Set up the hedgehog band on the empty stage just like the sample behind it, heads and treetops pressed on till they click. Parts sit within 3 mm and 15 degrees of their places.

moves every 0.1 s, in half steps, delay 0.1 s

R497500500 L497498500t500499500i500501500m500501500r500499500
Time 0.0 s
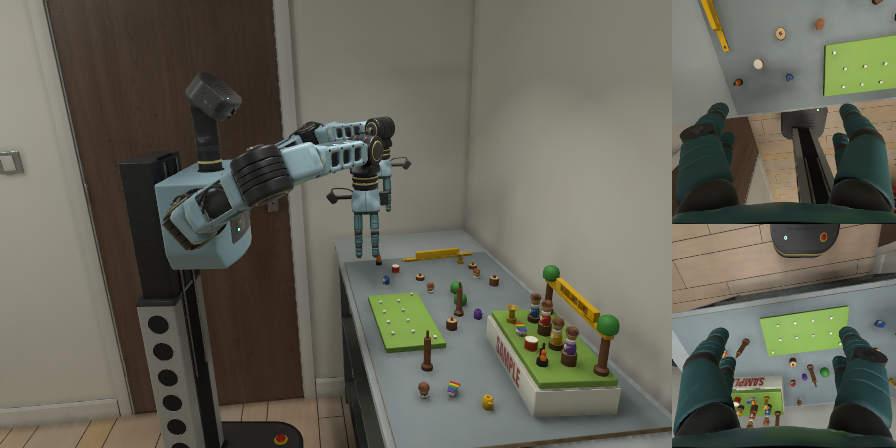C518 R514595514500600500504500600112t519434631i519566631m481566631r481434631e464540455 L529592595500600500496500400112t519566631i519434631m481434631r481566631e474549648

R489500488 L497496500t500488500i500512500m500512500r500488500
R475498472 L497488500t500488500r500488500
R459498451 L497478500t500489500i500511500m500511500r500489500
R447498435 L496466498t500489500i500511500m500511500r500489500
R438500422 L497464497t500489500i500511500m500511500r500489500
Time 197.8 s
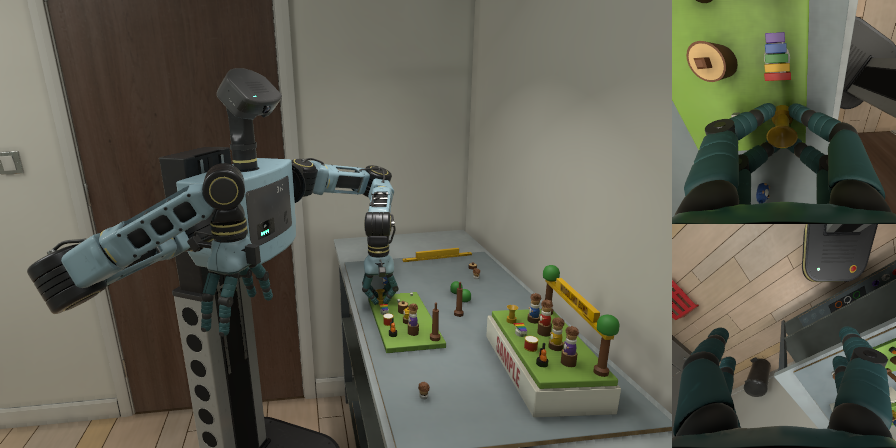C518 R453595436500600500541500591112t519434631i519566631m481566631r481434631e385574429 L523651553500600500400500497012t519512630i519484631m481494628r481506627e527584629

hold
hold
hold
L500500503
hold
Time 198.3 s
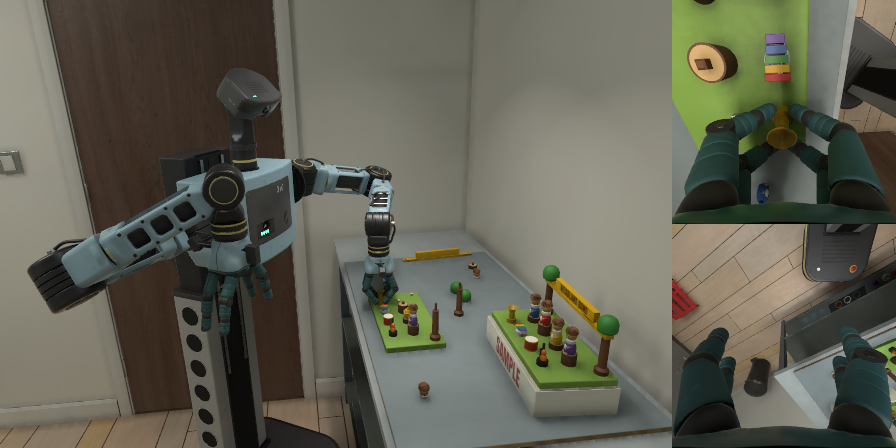C518 R453595436500600500541500591112t519434631i519566631m481566631r481434631e385574429 L523651553500600500400500497011t519512630i519485631m481494628r481506627e527584628

hold
Lm500511494r500489494
Li500518492r500490494
L498500504t500494498i500509497m500504498r500496498
L498500507t500501500i500499500m500498500r500502500
Lt500502500i500498500m500495500r500504500
L498500507t500504500i500496500m500494500r500506500
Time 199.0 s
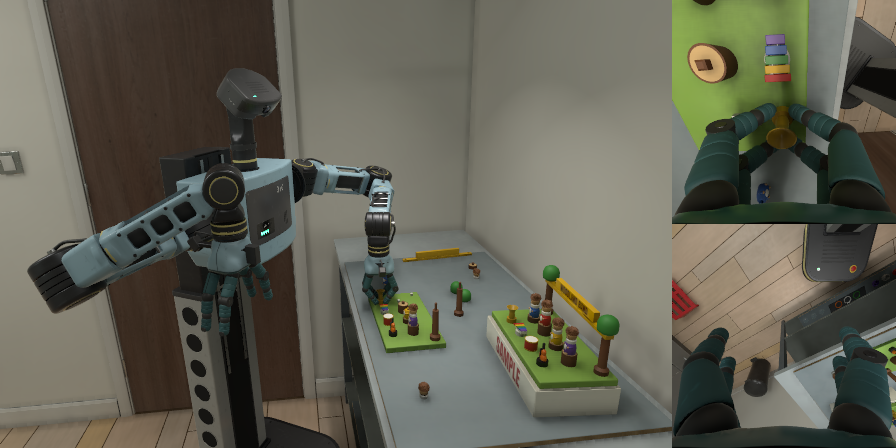C518 R453595436500600500541500591112t519434631i519566631m481566631r481434631e385574429 L523651553500600500400500497014t519513630i519483631m481493628r481507628e527584629

Lt500511501i500490500m500486502r500514502
Lt500513501i500489500m500486503r500515503
Lt500508501i500492500m500488503r500512503
Li500497500m500493501
Li500501500r500504501
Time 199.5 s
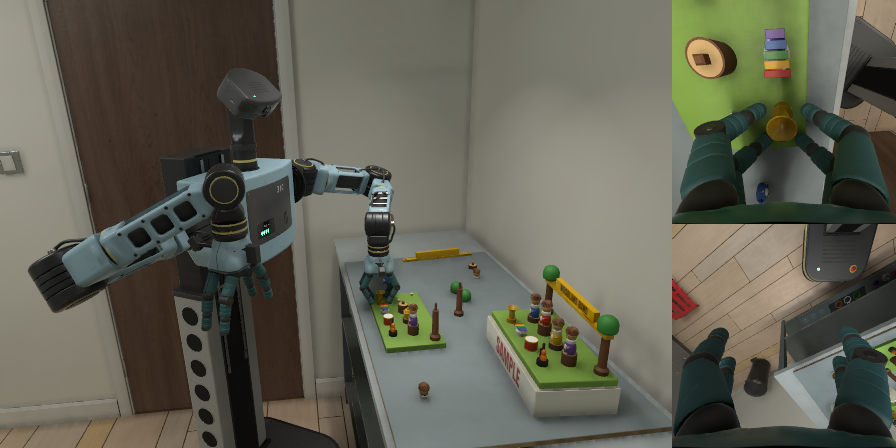C518 R453595436500600500541500591112t519434631i519566631m481566631r481434631e385574429 L523651553500600500400500497038t519526631i519472631m481477631r481523631e527584629

Li500502500m500497500
Lm500499500r500501500
Lr500501500
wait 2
L499474501
L499452501
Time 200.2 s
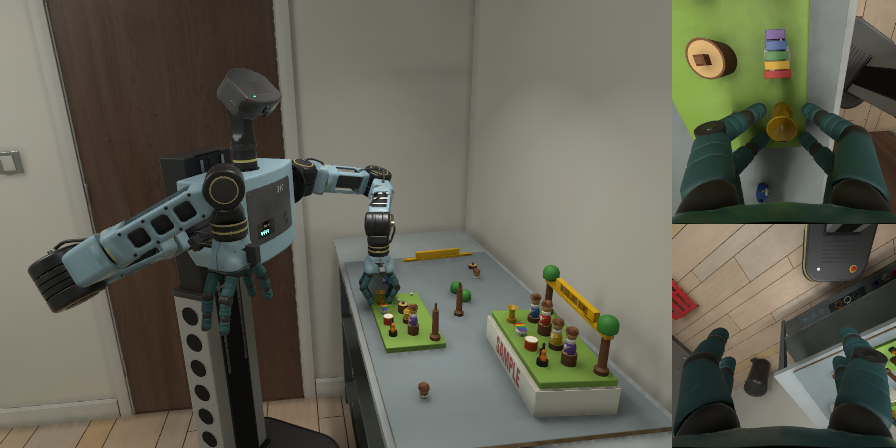C518 R453595436500600500541500591112t519434631i519566631m481566631r481434631e385574429 L523650553500600500400500497036t519526631i519474631m481474631r481525631e527584629

L499444501
L500450503
L499468501
hold
hold
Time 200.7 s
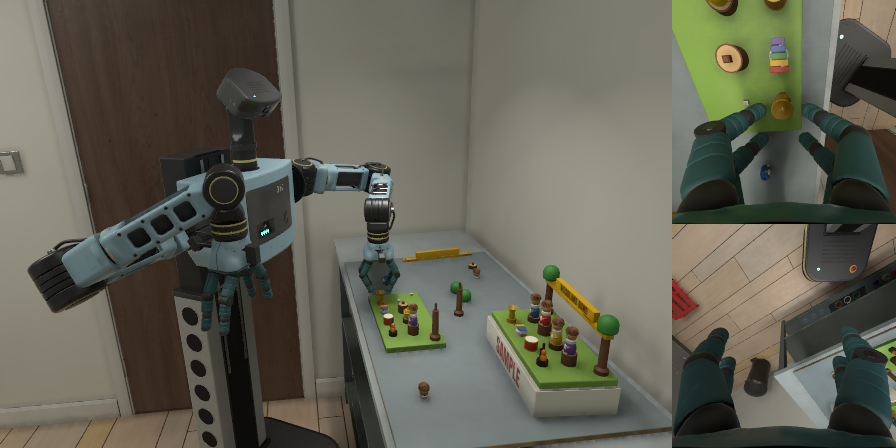C518 R453595436500600500541500591112t519434631i519566631m481566631r481434631e385574429 L523641553500600499400500497036t519526631i519474631m481474631r481525631e527581630

hold
L500490503t500502500i500498500m500497500r500503500
L503482506500498500500
L515472516500496500500r500502500
L531470529500494500500
L558478550500490500500
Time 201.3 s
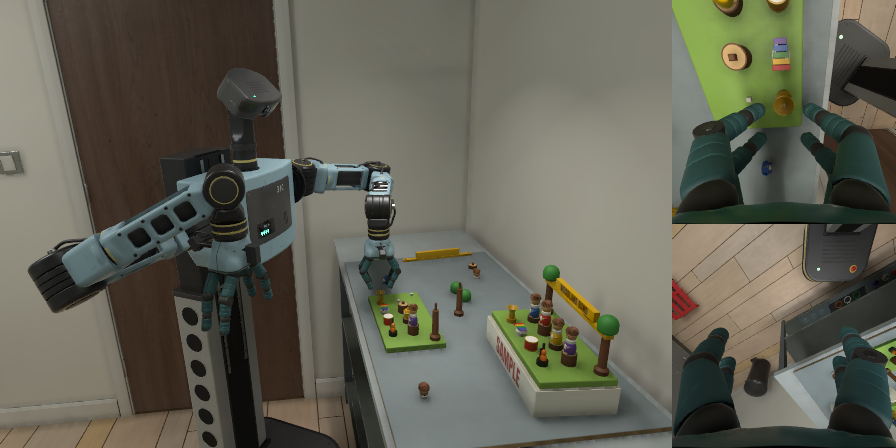C518 R453595436500600500541500591112t519434631i519566631m481566631r481434631e385574429 L524639554500600500400500496039t519528631i519472631m481472631r481528631e526580631

L581490569500488500500
L598504584500484500500
L607512592501482499500
L611514596501482499500
L613516595501482499500
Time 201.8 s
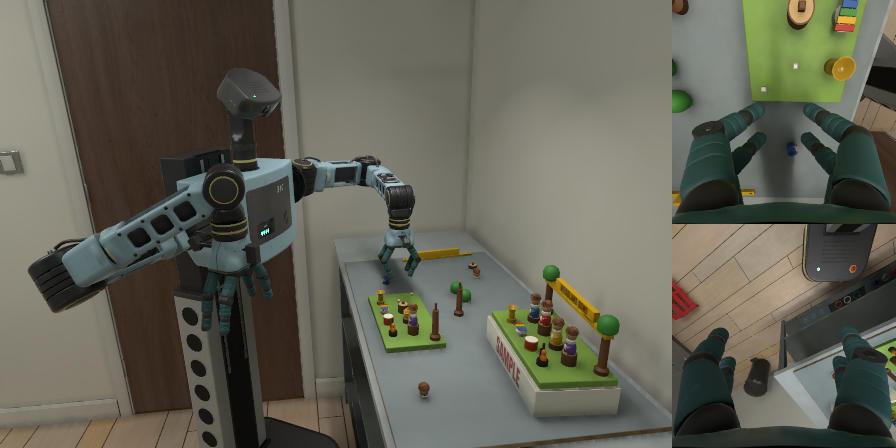C518 R453594436500600500541500591112t519434631i519566631m481566631r481434631e385574429 L544637570499600499401499485040t519528631i519472631m481472631r481528631e518577643

L611516596501482499500
L611516596501482499500
L614516597500482497500e501496499
L613516595500482497500e510498491
L613516595502482496500e517502482
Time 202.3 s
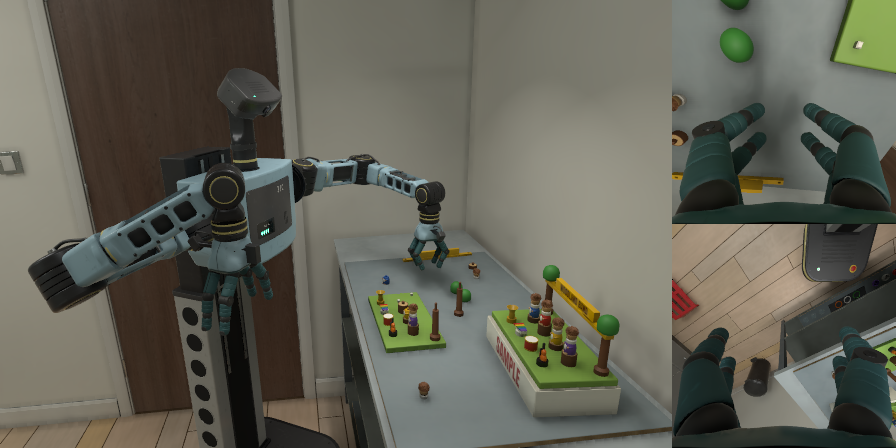C518 R453594436500600500541500591112t519434631i519566631m481566631r481434631e385574429 L569641590499600499404498472040t519528631i519472631m481472631r481528631e516576644

L613516595503482497500e526506472
L613516595503482497500
L611518594503482497500
L603524585502482496500
L587532573502486496500
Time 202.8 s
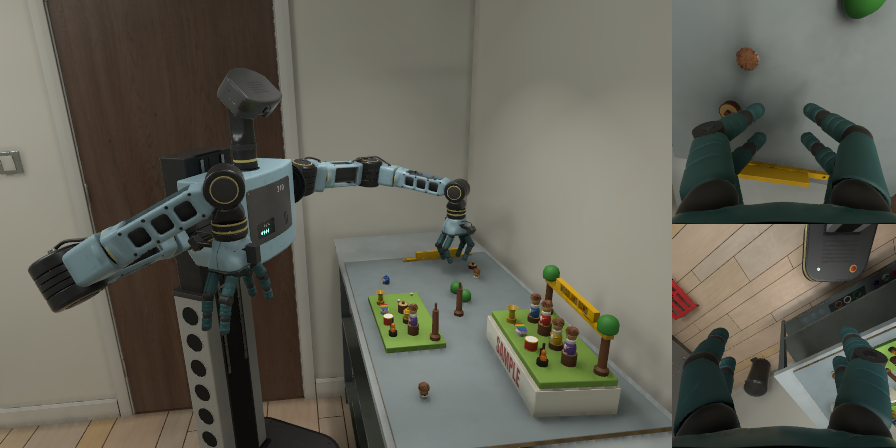C518 R453594436500600500541500591112t519434631i519566631m481566631r481434631e385574429 L594645611499600499409498459040t519528631i519472631m481472631r481528631e524579635

L562542551503490497500
L538546533503494497500
L519542515503496497500
L508532506
L501520501
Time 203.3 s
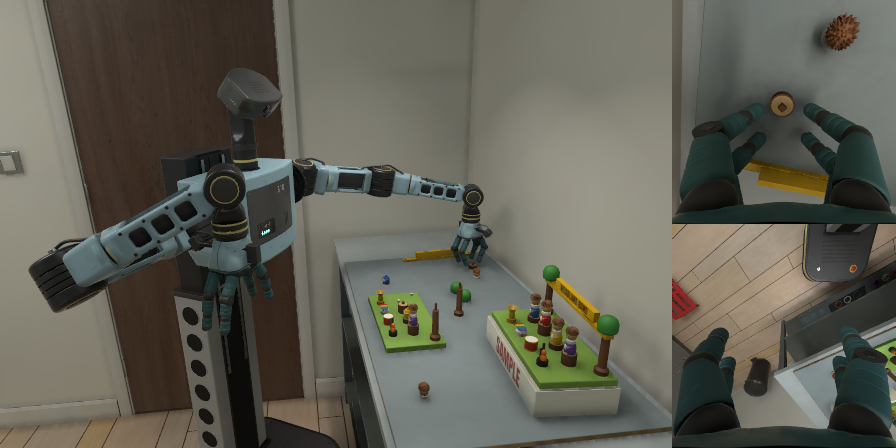C518 R453594436500600500541500591112t519434631i519566631m481566631r481434631e385574429 L605653620499600499412499453040t519528631i519472631m481472631r481528631e530583622

hold
hold
hold
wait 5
L496498498
hold
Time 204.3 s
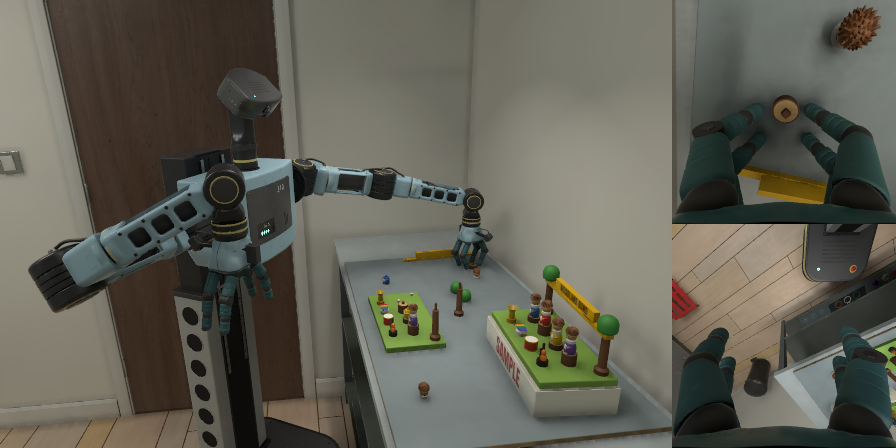C518 R453594436500600500541500591112t519434631i519566631m481566631r481434631e385574429 L605655620500600500412500453040t519528631i519472631m481472631r481528631e530584621

hold
hold
Lt500494500i500506500m500505500r500494500
L496500498t500488500i500512500m500511500r500488500
Lt500489500i500512500m500511500r500488500
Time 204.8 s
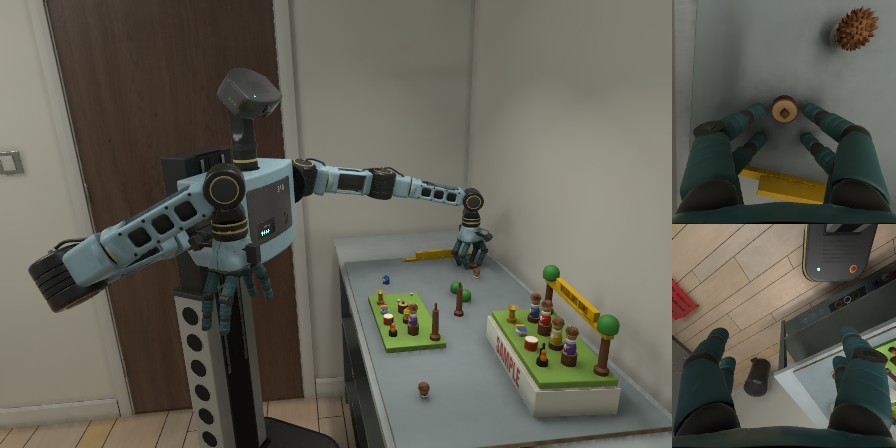C518 R453594436500600500541500591112t519434631i519566631m481566631r481434631e385574429 L605655619500600500412500453034t519524631i519475631m481474631r481525631e530584622

Lt500494500i500505500m500506500r500495500
Lt500501499i500500499m500504500r500496500
Lt500495498i500508498m500504499r500496499
Lt500489496i500517494m500512495r500487495
Lt500483494i500524491m500519492r500481491
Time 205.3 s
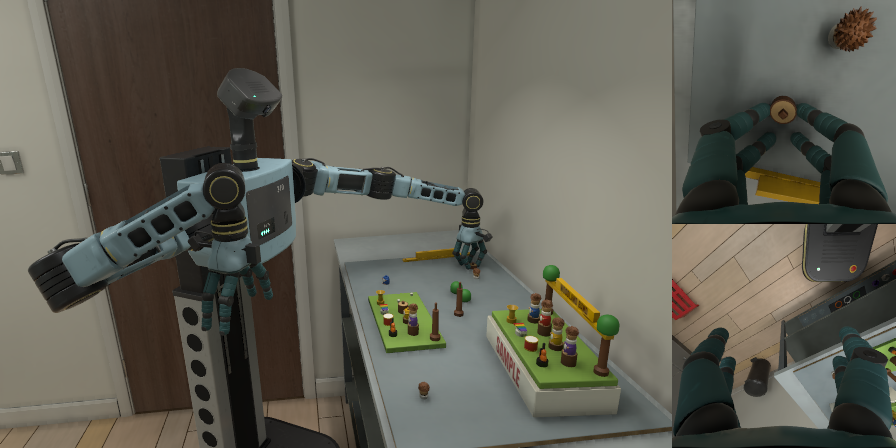C518 R453594436500600500541500591112t519434631i519566631m481566631r481434631e385574429 L605655619500600500412500453024t519519631i519479631m481484630r481514631e530584622

Lt500484494i500526489m500517492r500483491
L496498498i500527489m500511495r500489494
L493494495500502500500i500526489r500490495
L486488491500506500500
L470480476500514500500t500490497i500519493m500503499r500497499
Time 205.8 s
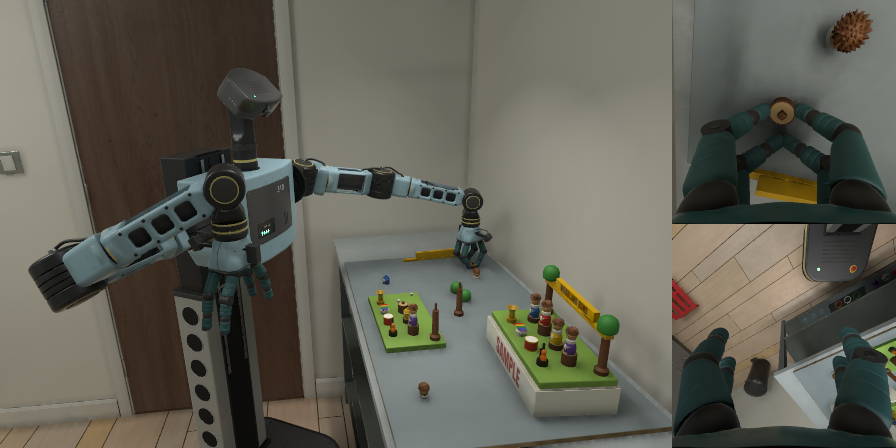C518 R453595436500600500541500591112t519434631i519566631m481566631r481434631e385574429 L604655619500600500411500454022t519517631i519479631m481494627r481505626e530584623

L450476456500524500500t500493498i500514496m500497501r500502501
L427478434499536501500i500515495m500499501r500500501
L409482417499544501500t500490497i500518494m500502499r500498499e463478560
L402486406499550501500t500489496i500520493m500505498r500495498
L398488401499550501500t500487496i500522492m500507497r500493497
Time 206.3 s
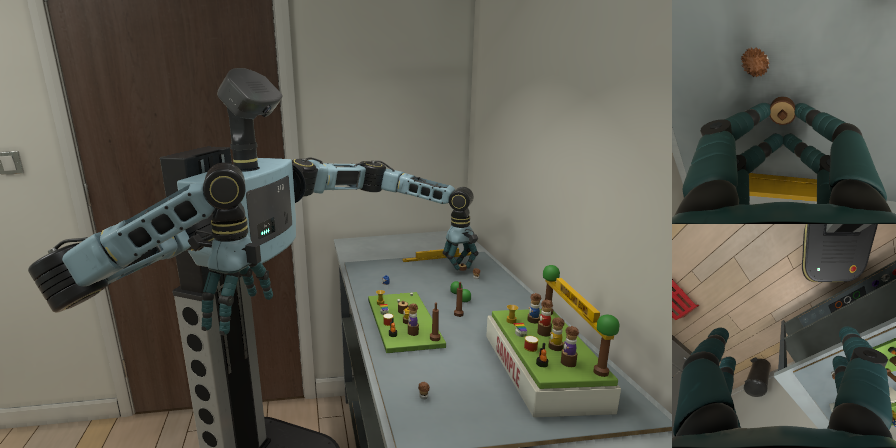C518 R453594436500600500541500591112t519434631i519566631m481566631r481434631e385574429 L589651605501600501402501479022t519518631i519479631m481492627r481506627e522579637

L398488401497552503500t500486495i500524491m500509496r500491496
L396488400498552504500t500484494i500526489m500510495r500490495
L398488401500552503500
L398488398499552501500
L399488397499552501500
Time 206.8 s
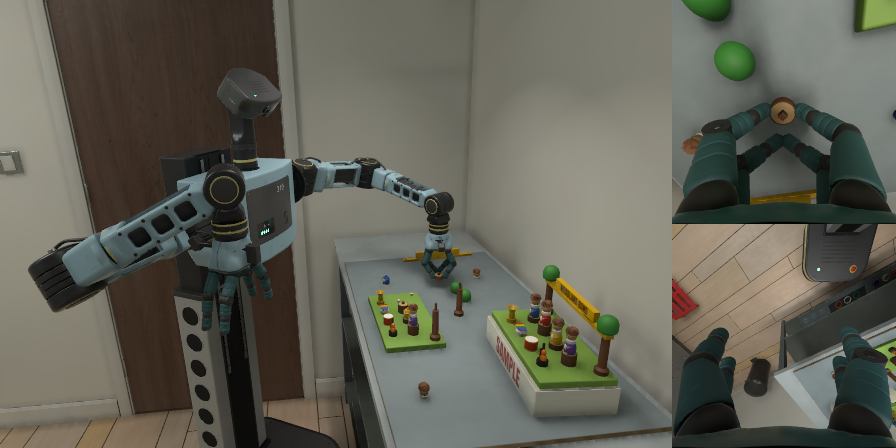C518 R453594436500600500541500591112t519434631i519566631m481566631r481434631e385574429 L568648583501600501402501517021t519517631i519480631m481493627r481505627e519579641

L398488395497552503500e520502477
L399488397500552503500e527506465
L402490400500550503500e532506458
L411498410500544503500
L427504428499536501500
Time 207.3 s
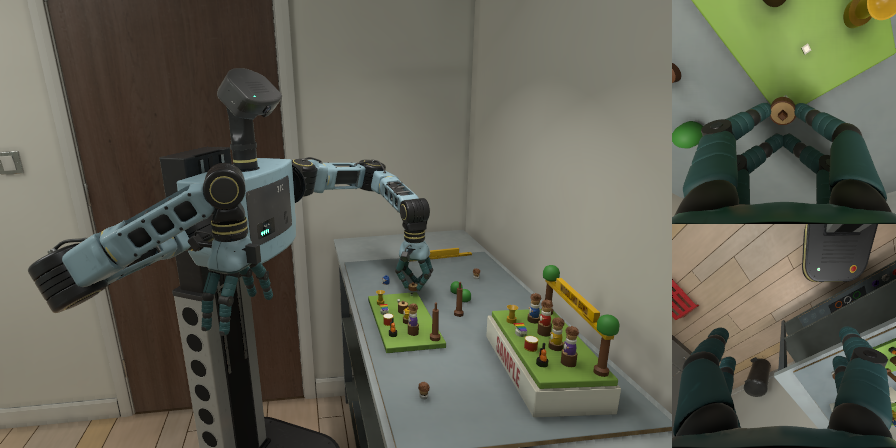C518 R453595436500600500541500591112t519434631i519566631m481566631r481434631e385574429 L546646561501600501415500552021t519517631i519480631m481493627r481505627e525580634

L450510451499526501500
L470510473
L485508489499506501500t500489496i500519493m500503498r500497498
Lt500493498i500513496m500498501r500502501
hold
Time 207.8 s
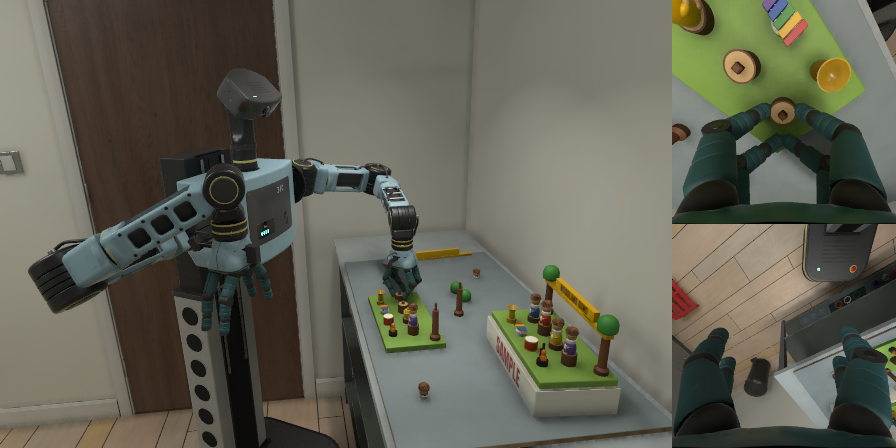C518 R453595436500600500541500591112t519434631i519566631m481566631r481434631e385574429 L540648555500600500421500562022t519518631i519480631m481492627r481506627e527582629

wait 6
L500500503
hold
hold
hold
L499500501500502500500
L497502500
L496504498
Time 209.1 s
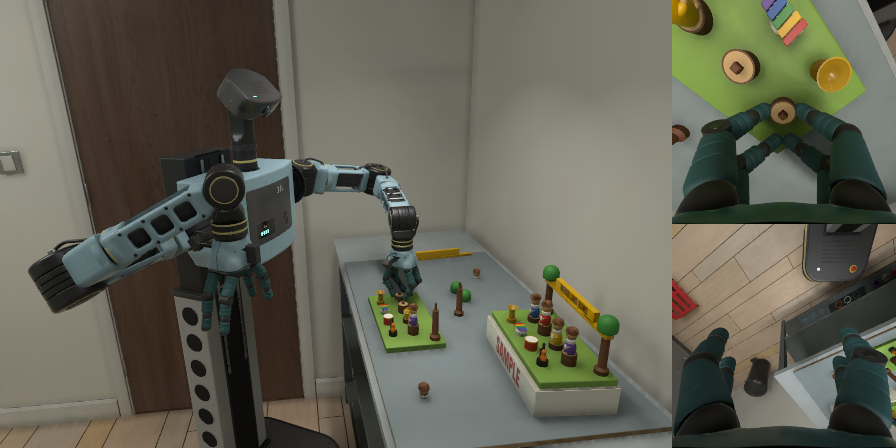C518 R453595436500600500541500591112t519434631i519566631m481566631r481434631e385574429 L540649555500600500422500562023t519518631i519480631m481491628r481507628e527582629

L496508498
L497510500
L499510501
L500512503
L499500501t500490497i500516495m500502499r500498499
